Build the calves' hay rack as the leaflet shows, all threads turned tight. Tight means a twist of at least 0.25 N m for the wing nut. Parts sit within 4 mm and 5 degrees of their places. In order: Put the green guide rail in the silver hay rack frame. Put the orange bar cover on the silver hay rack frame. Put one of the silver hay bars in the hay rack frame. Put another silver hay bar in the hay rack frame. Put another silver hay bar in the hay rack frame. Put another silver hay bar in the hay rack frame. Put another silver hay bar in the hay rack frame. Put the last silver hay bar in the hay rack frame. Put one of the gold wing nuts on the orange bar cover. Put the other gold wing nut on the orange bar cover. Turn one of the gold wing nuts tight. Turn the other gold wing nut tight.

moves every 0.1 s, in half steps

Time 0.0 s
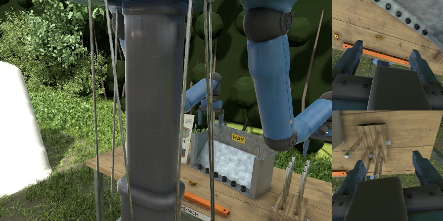C515 R659607479500600500587500451094e594569437 L561600549500600500588500452094e504565499

hold
R499490502501500498500 L500494500502500497500
R501474503502500497500 L502486501507500493500
R499460521504500493500 L500476496511506490500
R499448547509498489460 L498464485515516488460
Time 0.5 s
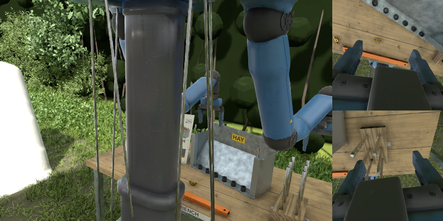C515 R659601483504600503587498452087e594569438 L561596548506600506586498448087e502567497

R497456569507496493460 L495468473515530491460
R494476581500496500463 L493484462514542497463
R494494574498498503500 L493496455513548501500
R495500553498500503500 L493500451511552505500
R496500528 L491500447511552505500
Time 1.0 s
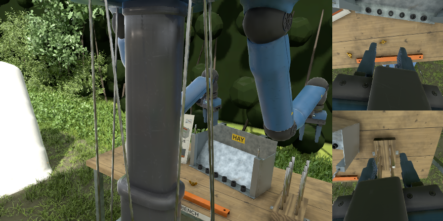C515 R658596500504600503588498453043e599565448 L559592537512598515556506417043e495571488

R499498509 L489500446510552504500
R501498498502500501500 L489500446508552503500
R499498497 L489498446507552504500
L491500447505552503500
L492500448504552500500
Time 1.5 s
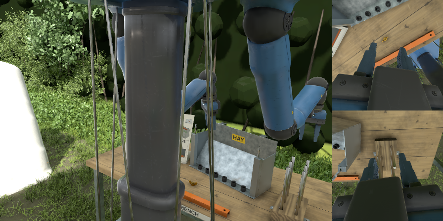C515 R658596501504600504588498453043e599564449 L557592522517597515509513401043e487574480

L494500454503548499500
L494500461502540501500
L495500471502528501500
L497500479501518498500
L499500487501510498500
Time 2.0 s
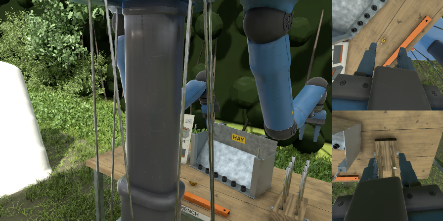C515 R658596501504600504588498453043e599564449 L555592513521597511480516403043e482576476

L499500494500504500500
hold
hold
hold
B500502500
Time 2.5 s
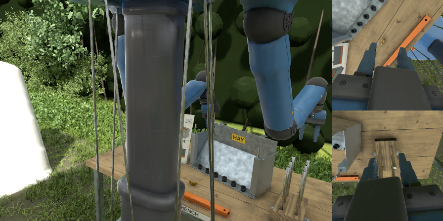C515 R658596501504600503588498453043e599564449 L555592513521597511479515403043e481576476

B500506501
B501510501
B502514501
B502518502
B502521502
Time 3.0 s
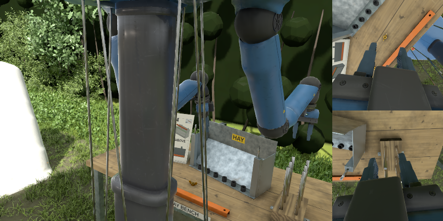C515 R651596506503600504589499454043e594564452 L549592517521597511480515403043e476576479

B502524503
B502528503
B502532503
B503535503
B503538504
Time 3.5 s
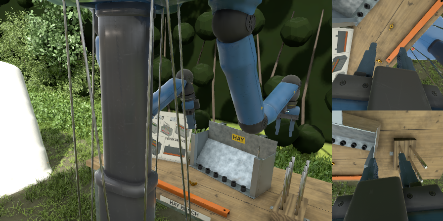C515 R636596517503600504589499455043e580564462 L534592527521597511481515403043e462576488

B503542505
B504545505
B504547505
B504550505
B504553505
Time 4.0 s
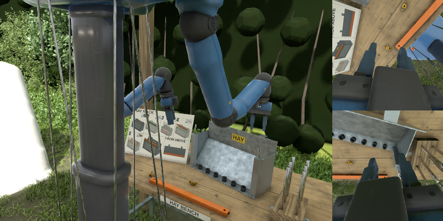C515 R612596534503600504590499457043e558564478 L510592542521597512483515403043e439576501

B505555505
B505558506
B505560506
B505562506
B505563507
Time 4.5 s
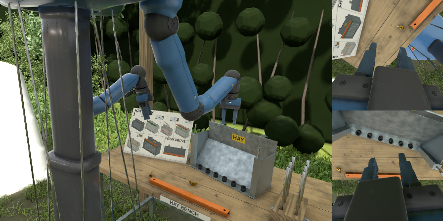C515 R582596554503600504591498459043e530564497 L479592561520597512485515402043e410576517

B505565507
B505567507
B505568507
B505569507
B506569507
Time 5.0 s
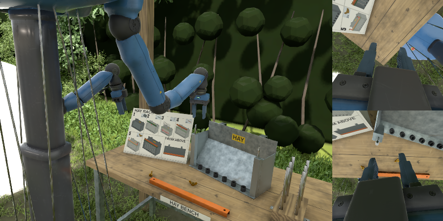C515 R547596577503600504592498461043e496564518 L444592580520597513488515402043e376576535

B506570507
B506571507
B505571507
B505571507
B506570508
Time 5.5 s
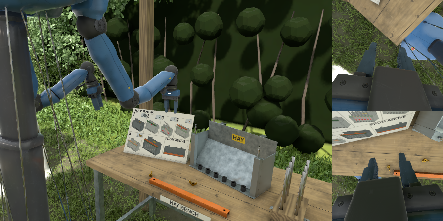C515 R509596599503600504593498464043e461564539 L406592600520597513491515402043e340576553

B506570508
B506569507
B505569507
B505568507
B505567507
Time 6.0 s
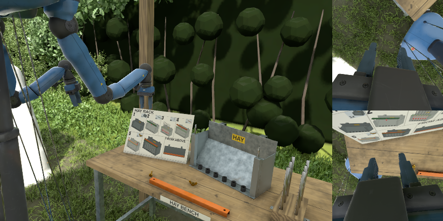C515 R472596621503600504594498466043e425564559 L369592618519597514493515401043e304576569

L498498499 B506565506
B505563506
B505561506
B505559506
B505557506
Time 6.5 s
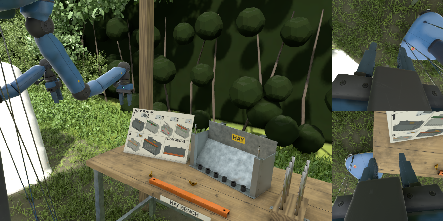C515 R439596639503600504595498469043e393564576 L336592634519597514496515401043e272576583

B504555506
B504553506
B504550505
B504547505
B503544505
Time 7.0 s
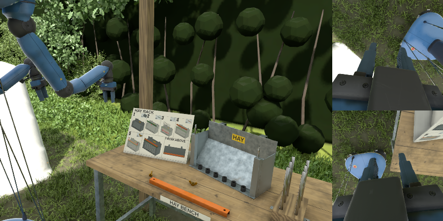C515 R410596653503600504596498471043e365564589 L307592646519597515498515401043e244576594

B503541504
B503538503
B503534503
B503531504
B503528503
